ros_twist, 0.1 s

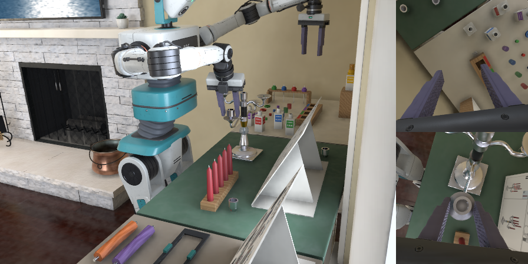R 328 -13 1004, -5 40 -92, 99 11 0, 43. L 520 480 1159, 0 0 -100, -92 39 0, 70. Base. Camera 857 -1291 1426, -44 83 -34, 89 45 -5

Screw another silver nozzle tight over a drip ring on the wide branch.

right_twist: {linear: {x: 0.002, y: -0.003, z: 0.005}, angular: {x: -0.60, y: -0.12, z: 0.37}}
right_gripper: {position: 0.043}
left_twist: {linear: {x: 0.000, y: 0.000, z: 0.000}, angular: {x: 0.00, y: 0.00, z: 0.00}}
left_gripper: {position: 0.070}
cmd_vel: {linear: {x: 0.000, y: 0.000}, angular: {z: 0.00}}
